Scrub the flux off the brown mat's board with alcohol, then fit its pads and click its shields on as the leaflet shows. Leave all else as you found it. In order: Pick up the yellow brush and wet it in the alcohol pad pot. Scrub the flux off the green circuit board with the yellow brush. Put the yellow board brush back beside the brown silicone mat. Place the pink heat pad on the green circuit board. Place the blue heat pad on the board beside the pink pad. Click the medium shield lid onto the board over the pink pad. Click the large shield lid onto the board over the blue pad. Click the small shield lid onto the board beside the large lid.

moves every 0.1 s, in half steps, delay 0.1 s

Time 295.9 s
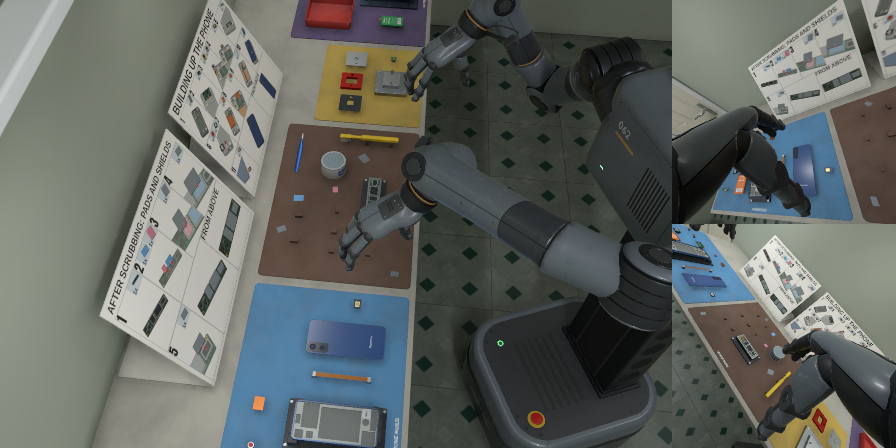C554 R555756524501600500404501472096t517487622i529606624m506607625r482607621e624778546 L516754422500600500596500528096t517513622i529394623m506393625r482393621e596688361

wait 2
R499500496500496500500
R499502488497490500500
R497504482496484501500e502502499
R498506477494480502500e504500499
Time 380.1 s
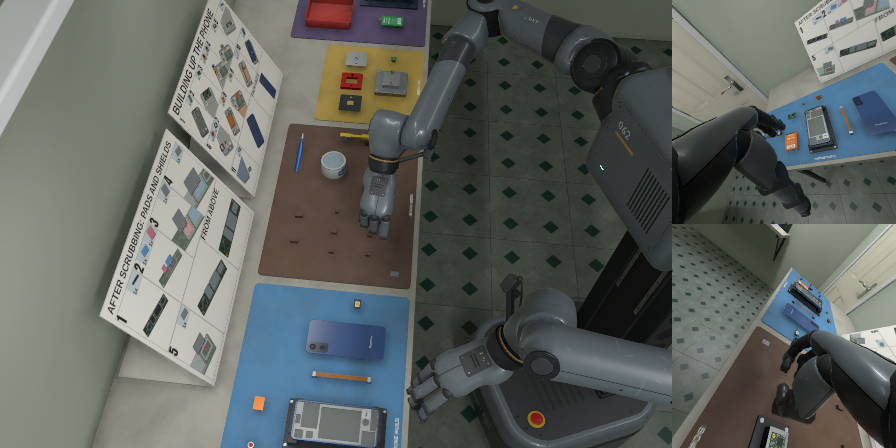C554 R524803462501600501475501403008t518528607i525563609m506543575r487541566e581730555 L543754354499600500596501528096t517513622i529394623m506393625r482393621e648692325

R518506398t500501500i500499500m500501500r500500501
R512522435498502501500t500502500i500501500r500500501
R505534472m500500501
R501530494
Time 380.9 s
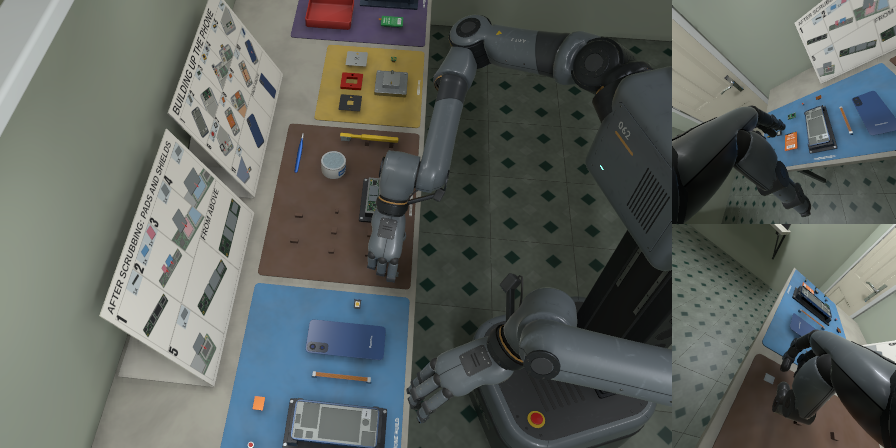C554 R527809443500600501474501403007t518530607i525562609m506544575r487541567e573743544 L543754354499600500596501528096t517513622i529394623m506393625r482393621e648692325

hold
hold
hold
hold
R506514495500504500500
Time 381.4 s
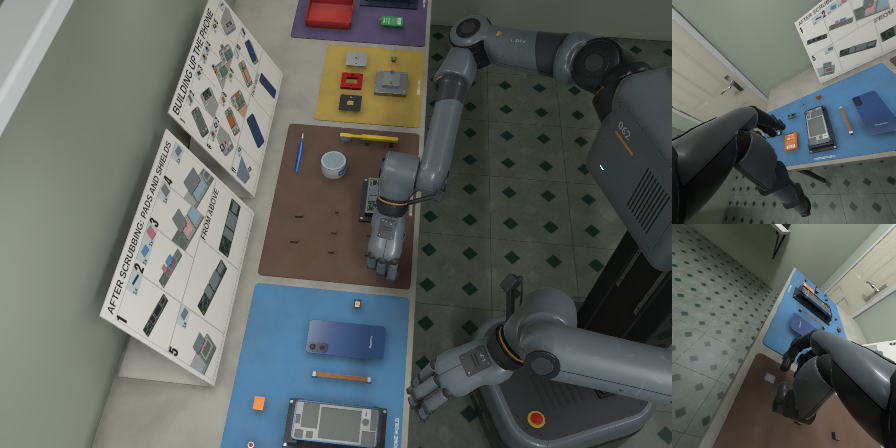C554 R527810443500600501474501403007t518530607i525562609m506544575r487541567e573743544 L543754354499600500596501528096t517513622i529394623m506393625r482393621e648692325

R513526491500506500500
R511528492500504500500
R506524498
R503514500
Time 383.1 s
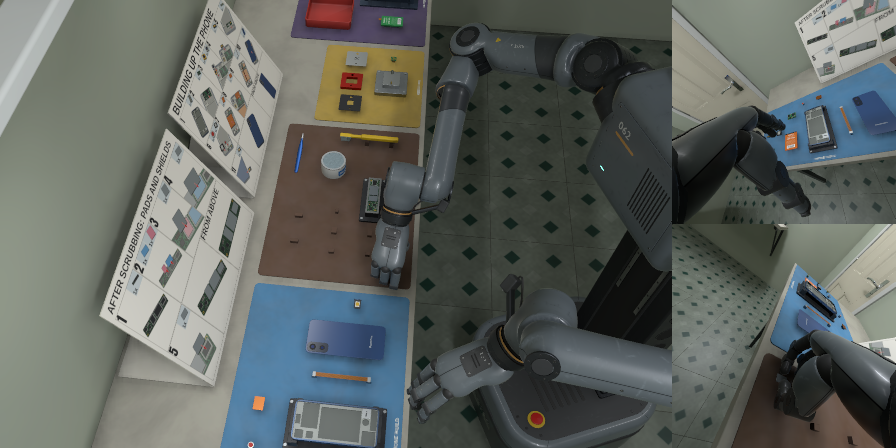C554 R529815442500600501471501404000t517534608i525557609m506544575r487541567e573747543 L544754354499600500596501528096t517513622i529394623m506393625r482393621e648692325

Rt500500499i500499499r500500499
Rt501502498i500497497m500500497r500500497
hold
Rt501504498i500495498m500500497r500500497
Rm500500497r500500497
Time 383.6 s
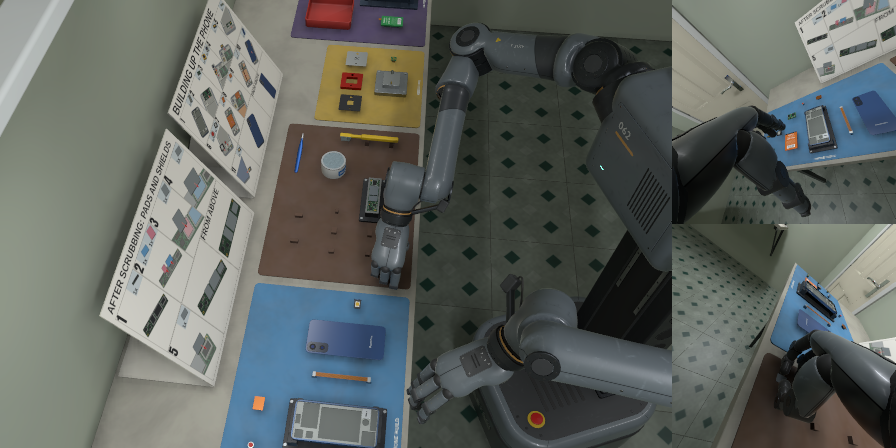C554 R529815442500600501471501404000t517534607i525556608m506544573r487541565e573747543 L543754354499600500596501528096t517513622i529394623m506393625r482393621e648692325

R501494502
R501486502m500500497r500500497
R500478500
R499480498m500500497r500501497
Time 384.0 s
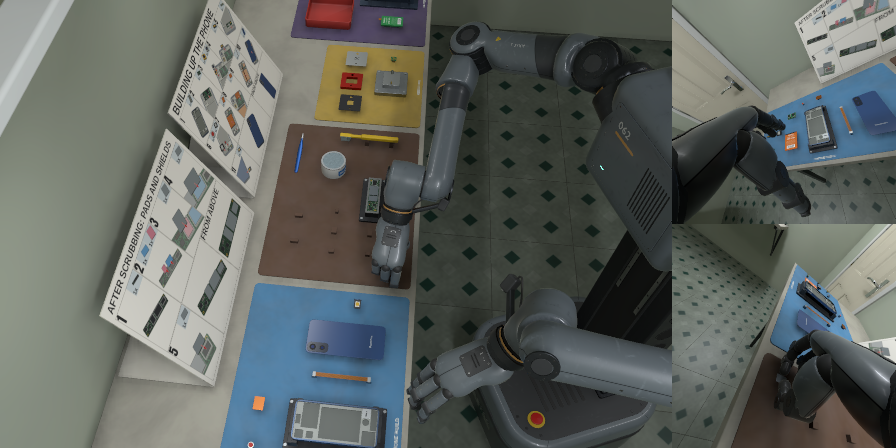C554 R529814442500600501471501404000t517534607i525556609m506544570r487541561e574746543 L543754354499600500596501528096t517513622i529394623m506393625r482393621e648692325

R499488498
R500496500m500500497
hold
hold
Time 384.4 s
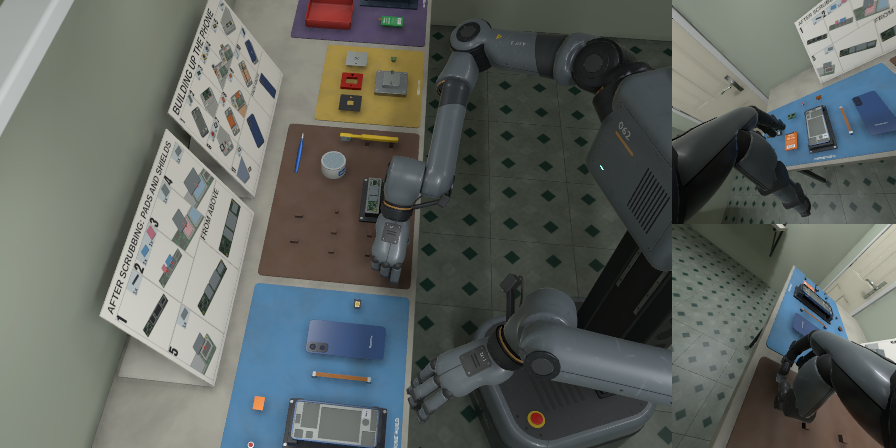C554 R529811442500600501471501404000t517534607i525556609m506544566r487542558e573745543 L543754354499600500596501528096t517513622i529394623m506393625r482393621e648692325

R501478502500502500500
R500458507500506500500
R496456532500524500500
R492468560500546500500
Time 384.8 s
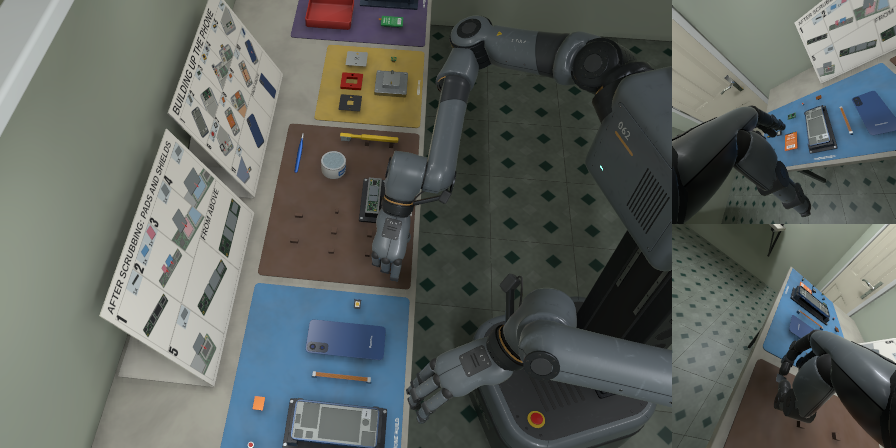C554 R529807443500600501469501405000t517534607i525556609m506544565r487542558e573743545 L543754354499600500596501528096t517513622i529394623m506393625r482393621e648692325

R489482577500558500500
R488494583497562500500
R488500583497564500500
R488502583500564500500
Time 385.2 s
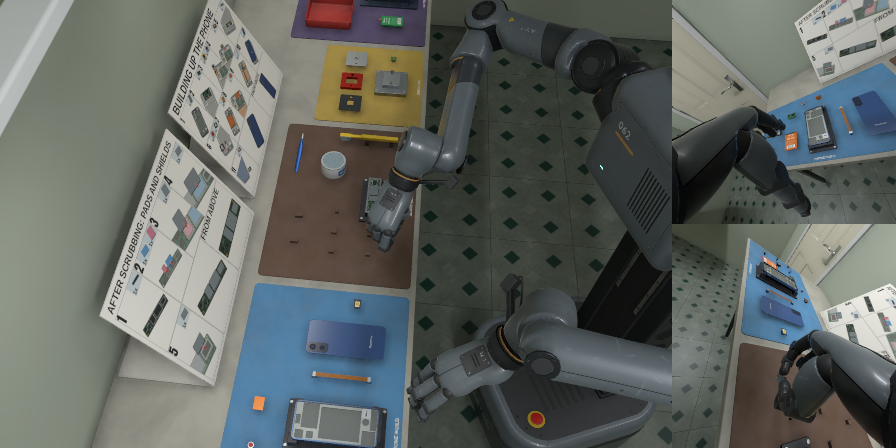C554 R527802458501600500435501424000t517534607i525556609m506544565r487542558e583739555 L543754354499600500596501528096t517513622i529394623m506393625r482393621e648692325

R488500583500564500500
R486500584500562500500e532478524
R486500584500562500500
R487502585500564500500
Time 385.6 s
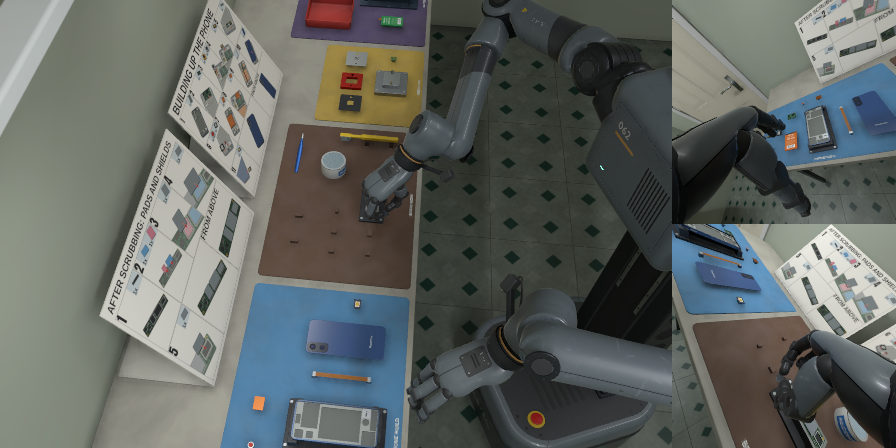C554 R524802476502600499407501463000t517534607i525556609m506544565r487542558e592735562 L543754354499600500596501528096t517513622i529394623m506393625r482393621e648692325

R489502584500564500500
R488502580500562500500
R490510564502550499500
R493518545502534499500
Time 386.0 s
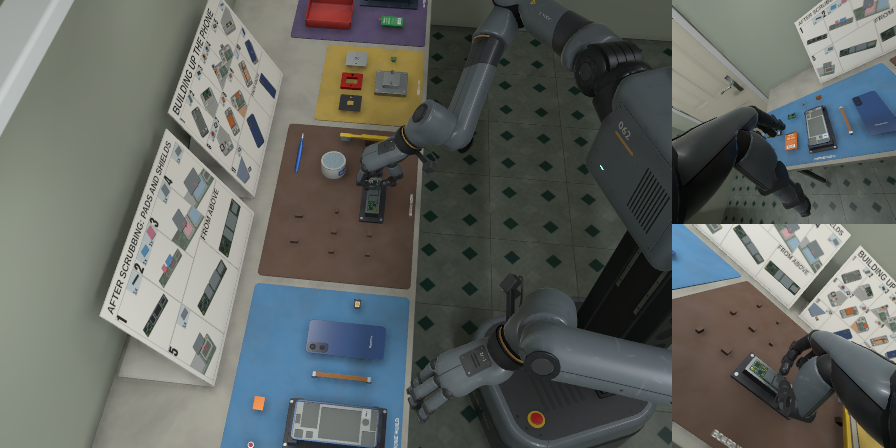C554 R522802494501600498400502510000t517534607i525556609m506544565r487542558e597732565 L543754354499600500596501528096t517513622i529394623m506393625r482393621e648692325

R496518522500518500500
R499512506t500504499m500501500
R501508502
R500506500
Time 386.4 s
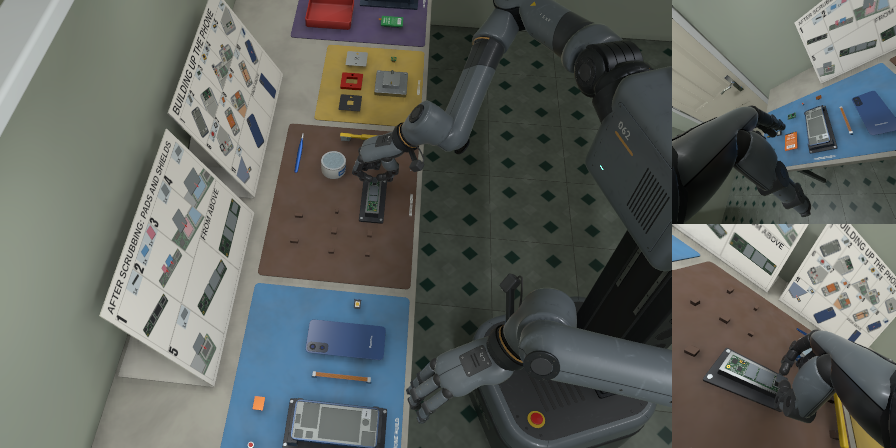C554 R521806500502600498403502526000t517534607i525556609m506544565r487542558e598734565 L543754354499600500596501528096t517513622i529394623m506393625r482393621e648692325

R500504500
hold
hold
hold
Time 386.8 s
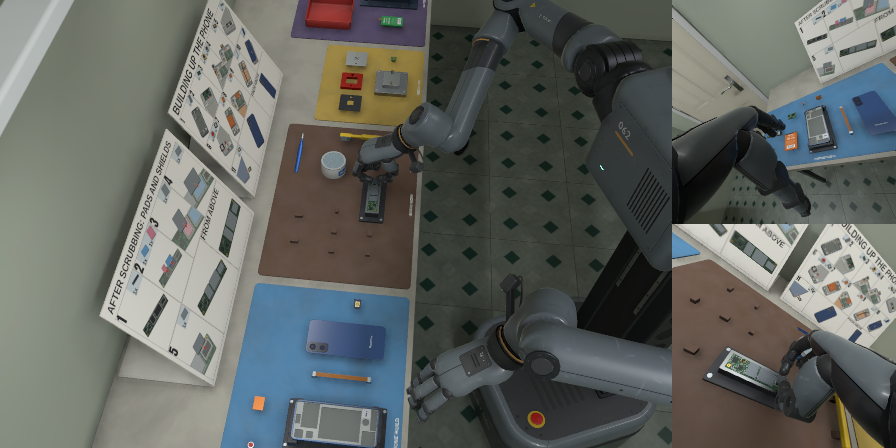C554 R521807500502600498403502526000t517533608i525555609m506545565r487542558e598735565 L543754354499600500596501528096t517513622i529394623m506393625r482393621e648692325

hold
R501502504500506500500
R501506509500510500500
R500510507
R501514502500502500500
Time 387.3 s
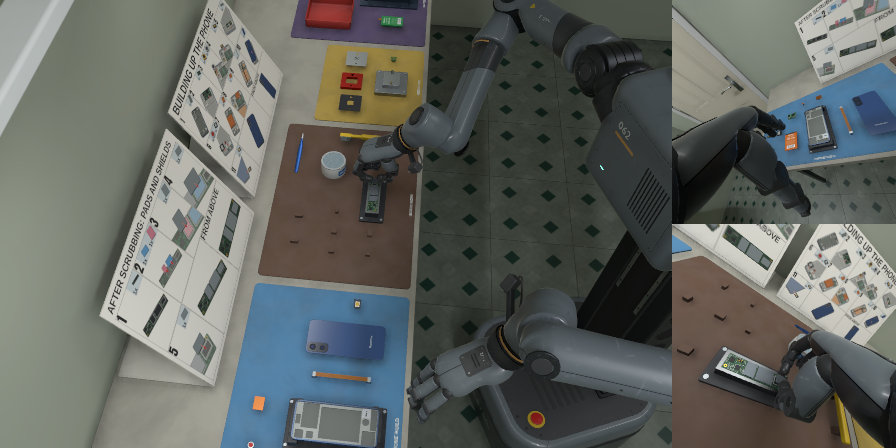C554 R521808502501600498405502530000t517533608i525555609m506545565r487542558e598736565 L543754354499600500596501528096t517513622i529394623m506393625r482393621e648692325

R500512500
R500508500
R500506500
R500508500
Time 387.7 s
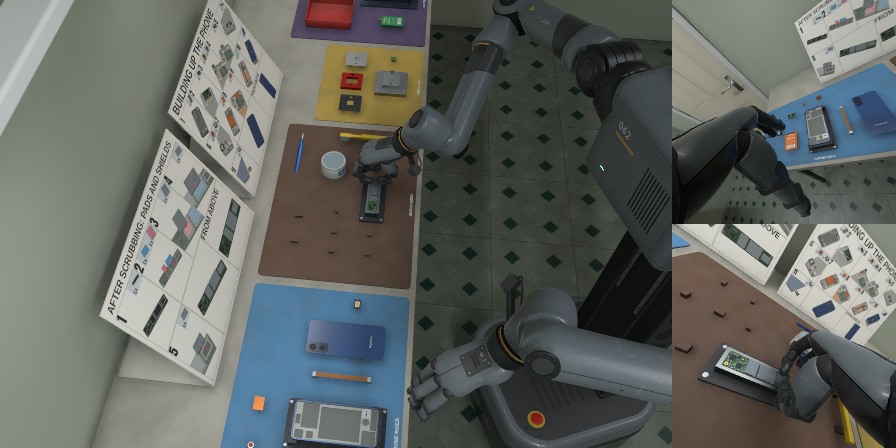C554 R521809502501600498405502530000t517534608i525556609m506545565r487542558e598737565 L544754354499600500596501528096t517513622i529394623m506393625r482393621e648692325

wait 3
R500504500
R500502500t502503499i500497499
Rt501501500i500499500
Rt500499500i500501500
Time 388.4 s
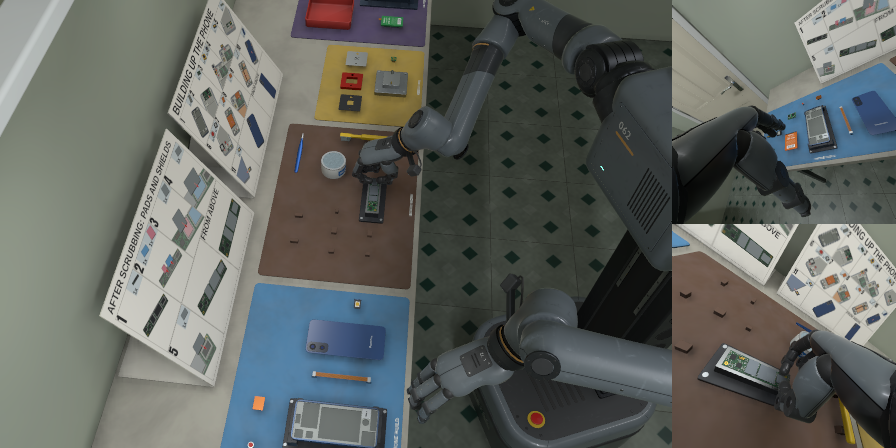C554 R521810502501600498405502530000t516533608i525555609m506545565r487542558e598737565 L544754354499600500596501528096t517513622i529394623m506393625r482393621e648692325

Rt500498500i500502500
Rt500497500i500503500
Rt500497500i500503500
Rt500497500
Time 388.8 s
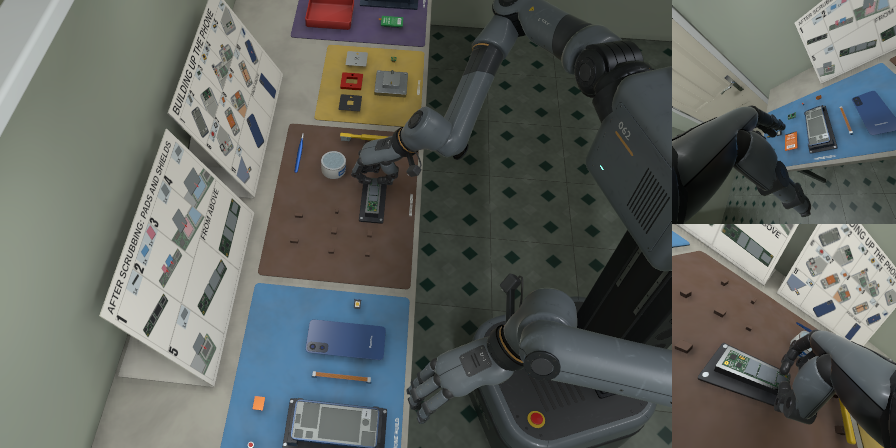C554 R521810502502600498405502530003t516532608i525558609m506545565r487542558e598738565 L543754354499600500596501528096t517513622i529394623m506393625r482393621e648692325

Rt500497500
Rt500497501
hold
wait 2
R501480502
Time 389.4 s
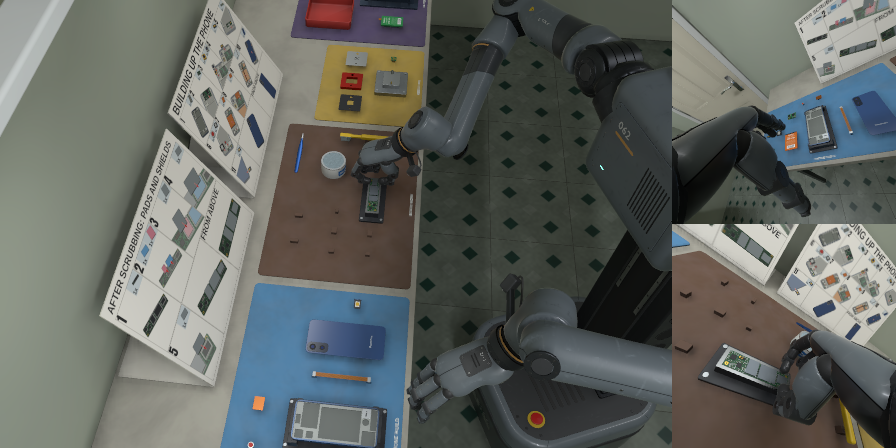C554 R521810502502600498405502530007t517529608i525559609m506545565r487542558e598738565 L543754354499600500596501528096t517513622i529394623m506393625r482393621e648692325

R500462500
R502470499t500502500i500502500m500499504r500499503e506502501
R500488497t500503499m500499506r500499505e516538498
Rm500499507r500499506e523560494
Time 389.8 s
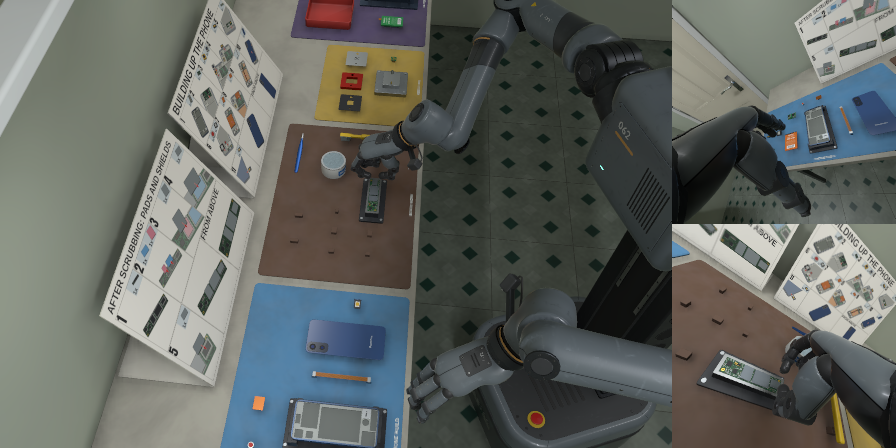C554 R521804502501600498405502530007t516528608i525559609m506544566r487541559e599736565 L543754354499600500596501528096t517513622i529394623m506393625r482393621e648692325

Rm500500505r500500505e526568489
Rt501501500m500500504r500500503e527570483
R502500499e526570479
R500500497r500500501e527572473
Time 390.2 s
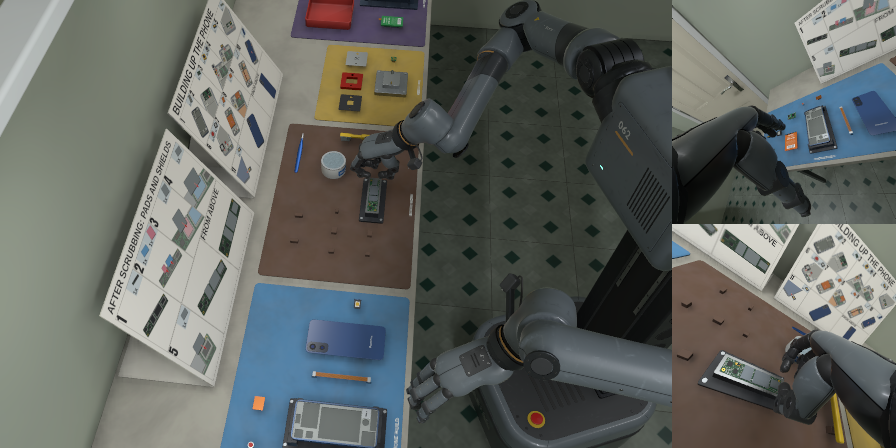C554 R521804502502600498405502530005t517531607i525561609m506544574r487540566e604749563 L543754354499600500596501528096t517513622i529394623m506393625r482393621e648692325

Re527574466
R500500500t500499500i500502500e526568461
R506480505t500493501i501507500e521540478
R513452515t500488500i501512500e514504502
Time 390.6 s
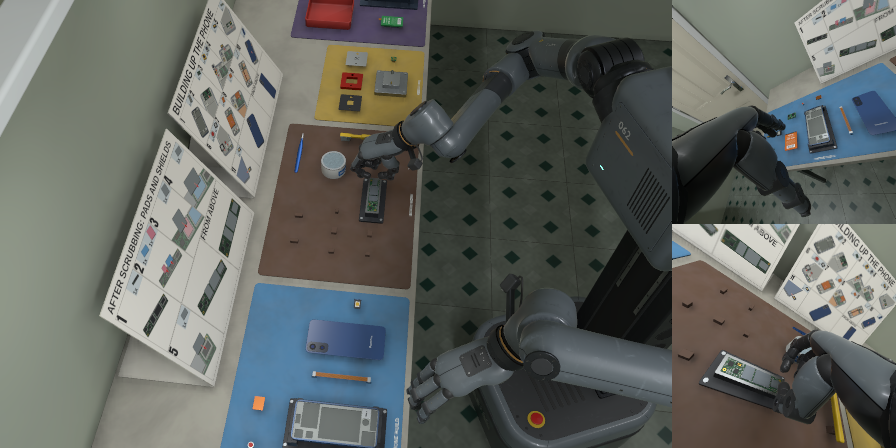C554 R521804502502600498405502530005t517531608i525561609m506544575r487540567e610765556 L543754354499600500596501528096t517513622i529394623m506393625r482393621e648692325

R521444526t500485502i502516502
R527452535503500500500t500485508i501517510
R531458537t500485513i501514515
R530460538t500483512i501517512
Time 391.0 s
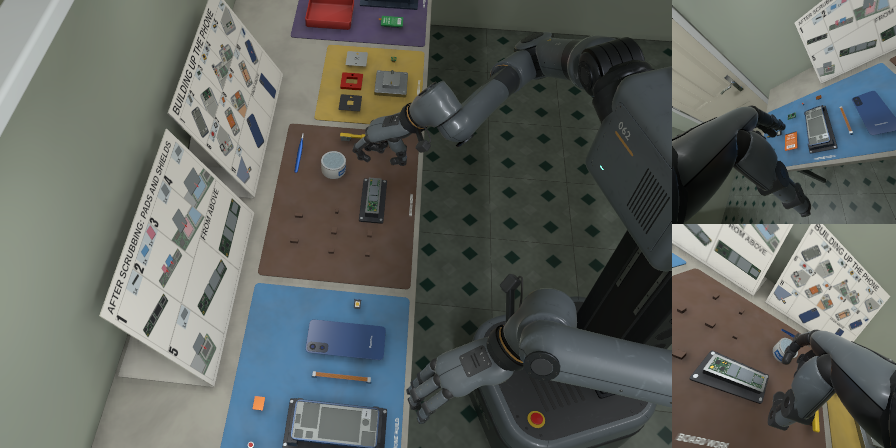C554 R525794507501600499405501530030t517515611i527579613m506544575r487540567e615764559 L543754354499600500596501528096t517513622i529394623m506393625r482393621e648692325

R528460536t500483507i502516505
R528460536501500502500t500484501i501512500
R528460536i501508499
R526462533t500494498e533544471
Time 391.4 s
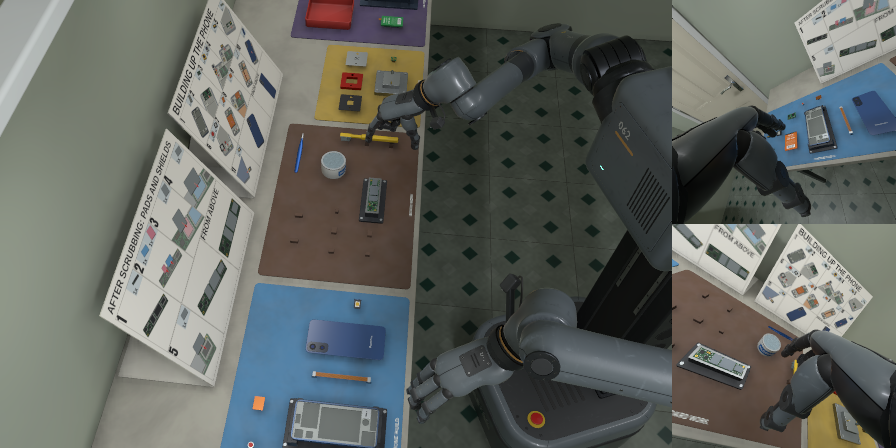C554 R532785515500600499405500530062t517493623i529601625m506544575r487540567e624761562 L543754354499600500596501528096t517513622i529394623m506393625r482393621e648692325

R518476522t500497499e519568452
R507492507e505540469
hold
hold
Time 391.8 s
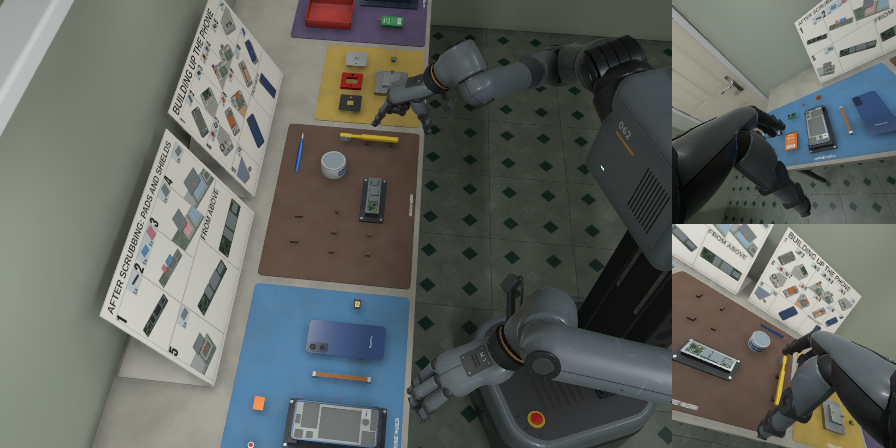C554 R536780520500600499405500530071t517487622i529605624m506544575r487540567e629769556 L544754354499600500596501528096t517513622i529394623m506393625r482393621e648692325

hold
hold
hold
R500500500
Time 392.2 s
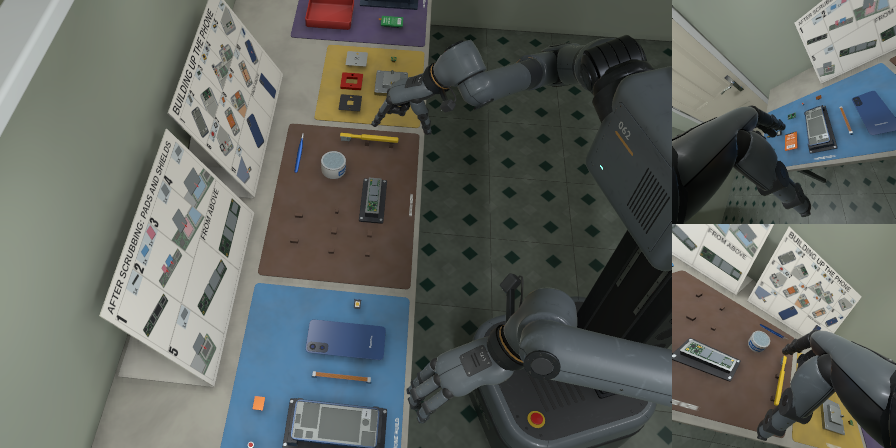C554 R536780520500600500405500530071t517487622i529605624m506544575r487540567e629769556 L543754354499600500596501528096t517513622i529394623m506393625r482393621e648692325

hold
hold
hold
hold
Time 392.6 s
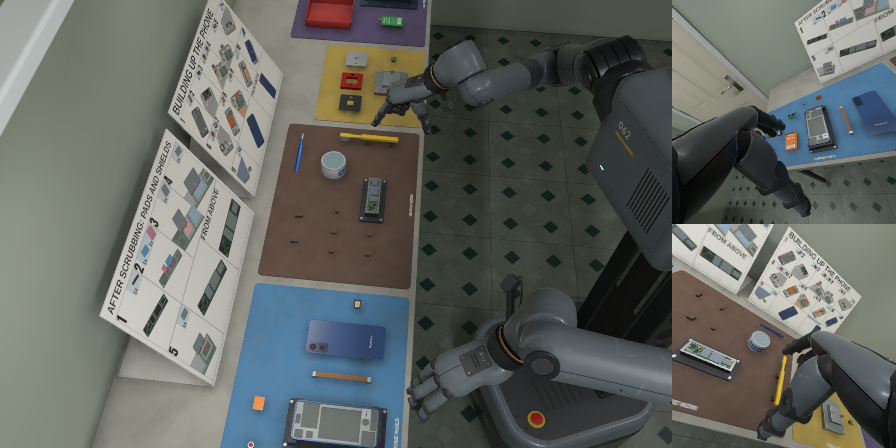C554 R536780520500600500405500530071t517487622i529605624m506544575r487540567e629769556 L543754354499600500596501528096t517513622i529394623m506393625r482393621e648692325

hold
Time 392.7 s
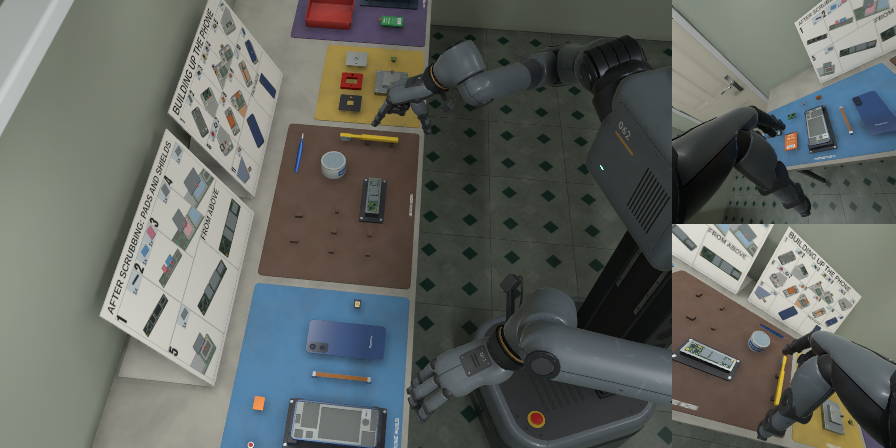C554 R536780520500600500405500530071t517487622i529605624m506544575r487540567e629769556 L543754354499600500596501528096t517513622i529394623m506393625r482393621e648692325

hold
hold
hold
hold
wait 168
done
